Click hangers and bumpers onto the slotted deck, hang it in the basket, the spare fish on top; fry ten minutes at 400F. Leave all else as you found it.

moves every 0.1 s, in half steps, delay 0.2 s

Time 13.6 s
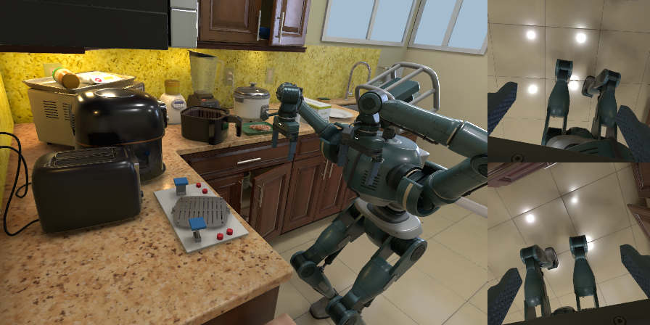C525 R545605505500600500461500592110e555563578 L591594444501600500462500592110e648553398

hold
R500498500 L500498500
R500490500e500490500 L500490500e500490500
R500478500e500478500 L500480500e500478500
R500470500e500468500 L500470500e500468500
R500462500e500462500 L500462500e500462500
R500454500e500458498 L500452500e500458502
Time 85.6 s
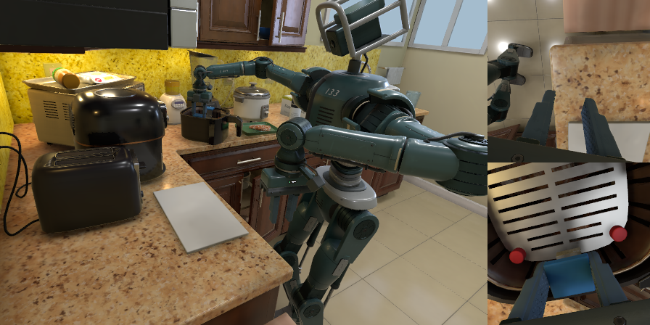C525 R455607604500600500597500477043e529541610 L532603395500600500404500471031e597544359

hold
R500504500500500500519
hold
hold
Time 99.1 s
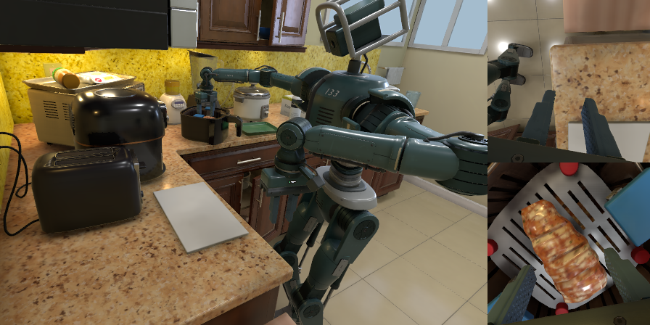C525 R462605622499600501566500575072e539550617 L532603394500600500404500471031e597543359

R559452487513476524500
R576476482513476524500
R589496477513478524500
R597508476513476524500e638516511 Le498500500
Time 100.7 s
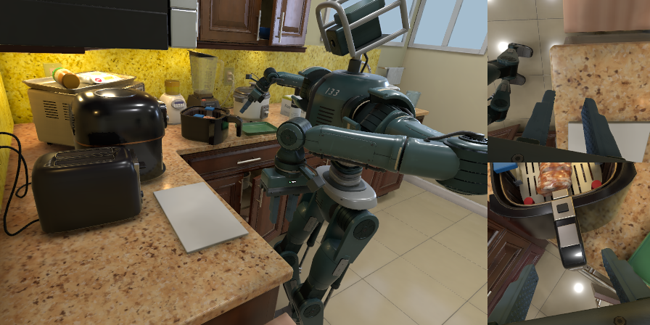C525 R508594611447584513523500597072e611558617 L532603394500600500404500471031e597543359

R460558517501502504500
R450574517
R450578513e451504521
R455570510e450512517
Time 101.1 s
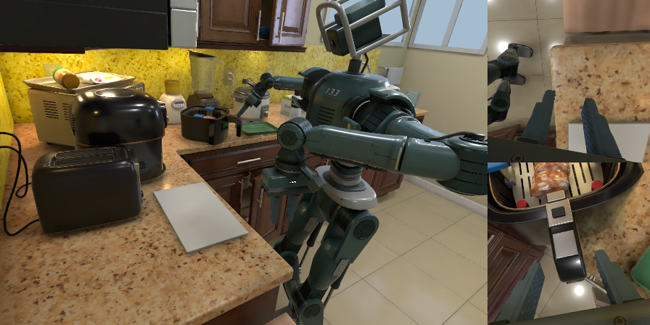C525 R502604614446583513524500597052e605557620 L532603395500600500404500471031e597543359

R463556509
R469544508
R475534507
R484520503
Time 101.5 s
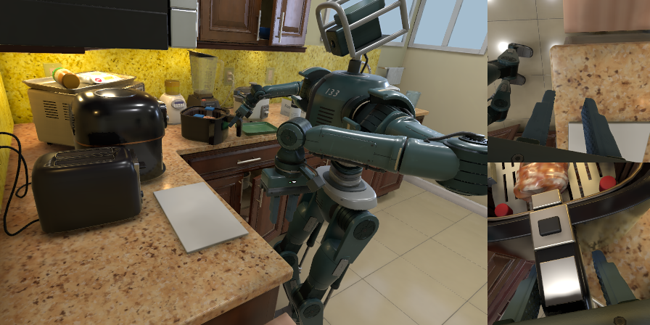C525 R493618616446583514524500597052e595558623 L532603395500600500404500471031e597543359

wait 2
R500500500
R500500500500500500460
R500500500500500500460
R500500500500500500460
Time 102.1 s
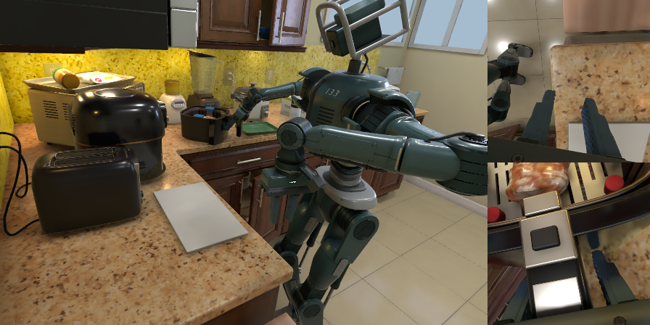C525 R491620616446583514524500597052e593558624 L532603394500600500404500471031e597543359

R500500502500500500460
R500500502500500500490
R500500502500500500490
R500500502500500500490
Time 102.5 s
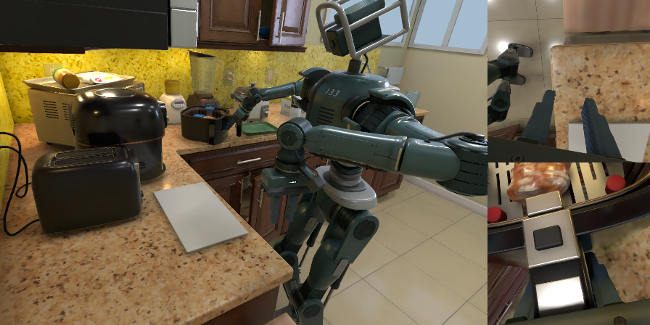C525 R491620616446583514524500597036e593558624 L532603394500600500404500471031e597543359

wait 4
R500494502500500502500
R498488502501500504500
R498478502501500506500
R498466502502502510500
R496456499502502512500
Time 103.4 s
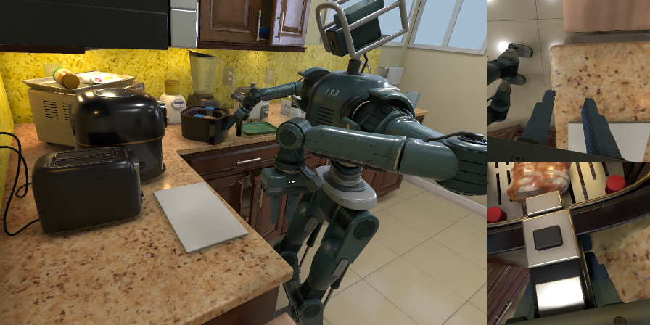C525 R491620616446583513523500597036e593558623 L532603395501600500404500471031e597543359

R496452499505502517500e523512492
R492458499
R498460500
hold
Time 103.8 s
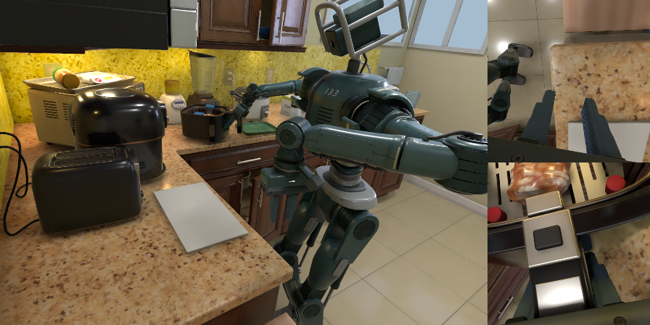C525 R491615616448584513524500597036e593558623 L531603395500600500404500471031e597543359

hold
R492482467503484518500
R488482433504470524500e508506497 Le500500498
R485482409502460524500
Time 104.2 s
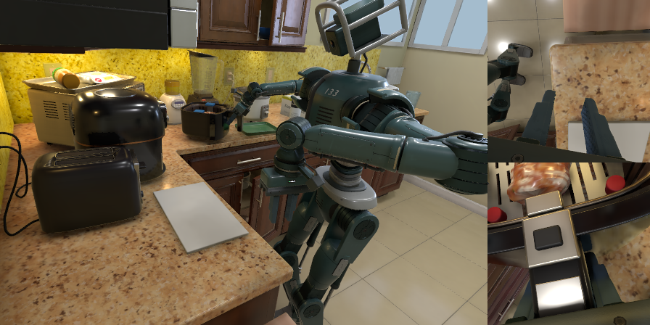C525 R491614614447584512522500598036e593557623 L531603395501600500404500471031e597543359

R488482411502462524500
R488484413502464520500
R488484413501464518500
R488482411499464518500
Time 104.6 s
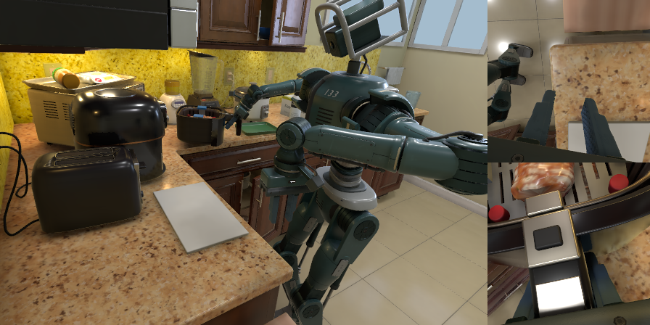C525 R489614595442581495491500600036e589556625 L532603395501600500404500471031e597543359

R488482411497466519500
R490482412495464519500
R489482417495464517500
R490482425495470517500
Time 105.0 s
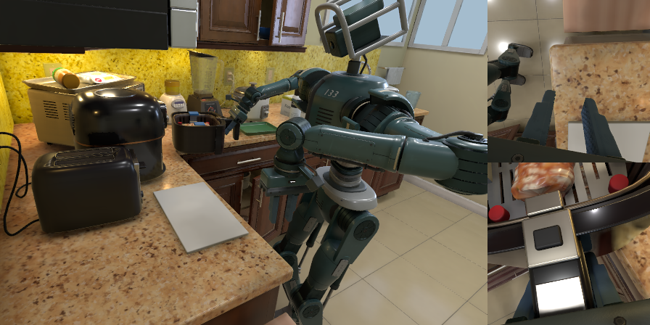C525 R486614575446581479464499593036e578554626 L531603395501600500404500471031e597543359

R493484438493476518500
R494482465491486518500e492510499 Le500500498
R496482489e506510501
hold
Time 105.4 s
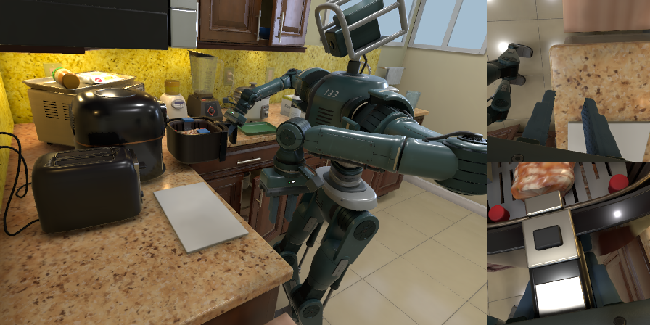C525 R485614562450581469446499584036e569553626 L531603395501600500404501471031e597543359

hold
R501484496488500514500
R499482496487498517500
hold
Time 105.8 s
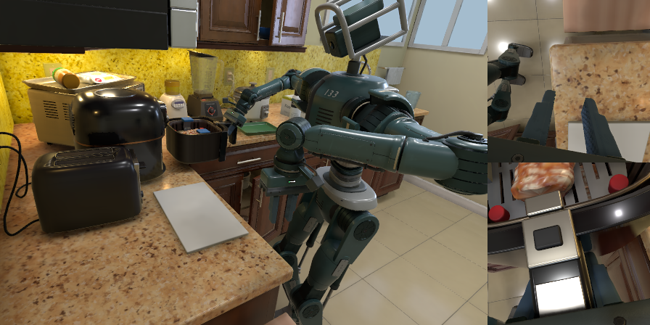C525 R485614562449580469447499585036e570554626 L531603395501600500404500471031e597543359

R500484498489500516500
R500484498489502516500
R499484496
hold
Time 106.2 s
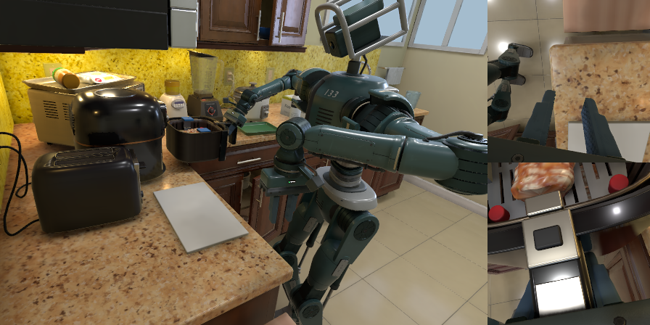C525 R485614563448579468447500585036e571554626 L531603395501600500404500471031e597543359

R497484496490498514500
R485482495494498511500
R470482491497500507500
R463482486
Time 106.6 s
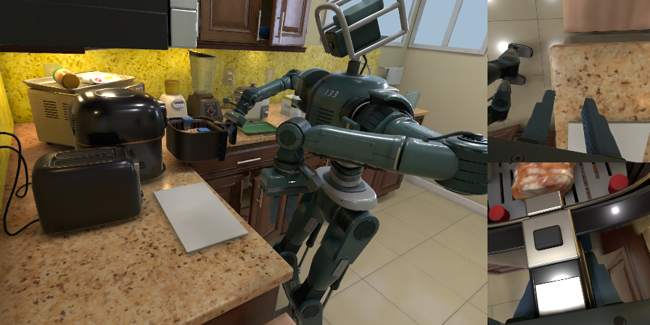C525 R484614562449580468447500585036e569554626 L532603395500600500404500471031e597543359

R467482484
R470482483491500516500
R472482481
R472482479e459490489
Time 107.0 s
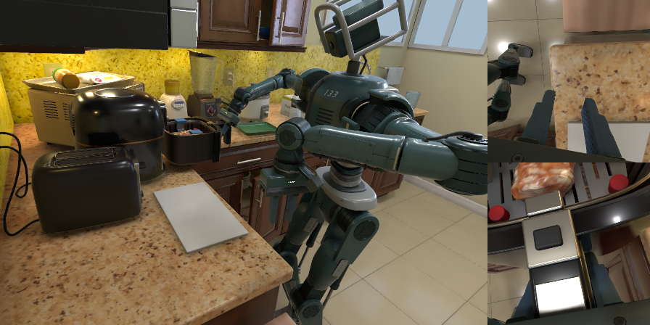C525 R477614559451582470447500585036e559553624 L531603395501600500404500471031e597543359

R472482481e461488489 Le500506498
R482482489e479496494
R495484497e496506499
Re502508500
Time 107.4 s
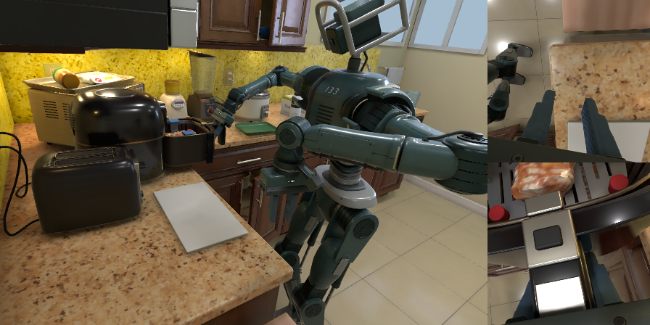C525 R471615556451582470447500585036e551550622 L531603395501600500404501471031e597544358

hold
hold
hold
R498478498
R495476497
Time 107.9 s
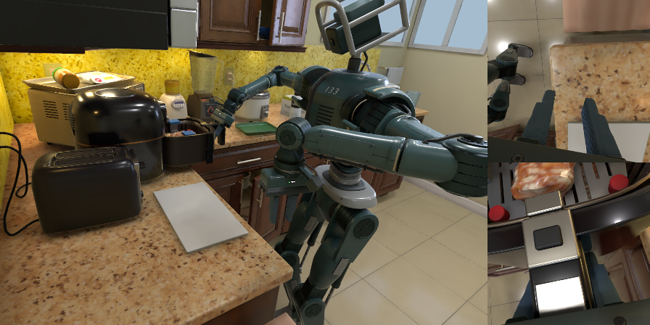C525 R472615556451582470447500585036e552550622 L531603395501600500404500471031e597544358

R493474495
R493476495
hold
hold
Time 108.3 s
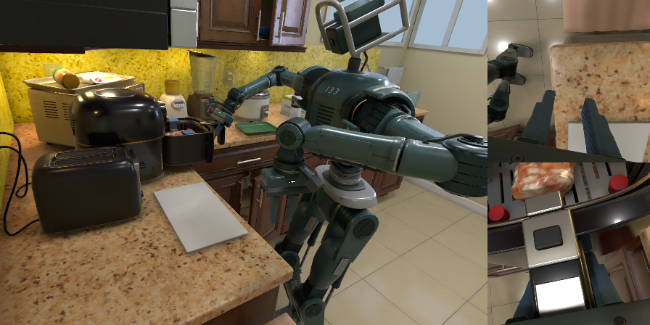C525 R471613555451582469447500585036e551550622 L531603395501600500404500471031e597544358

R477482486
R454482472492500514500
R440482462
R440484462
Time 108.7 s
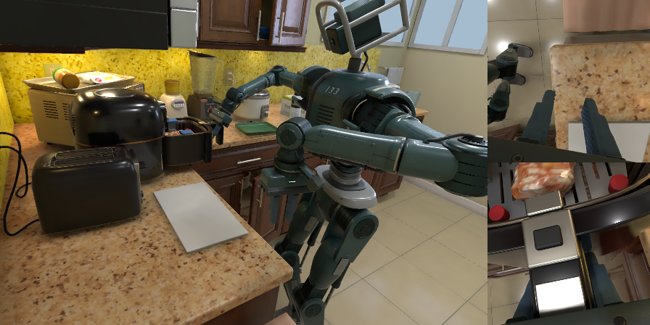C525 R467613553452582470447500585036e545550620 L532603395500600500404500471031e597544358

R440480462
R436480461
R432482460
R432482460
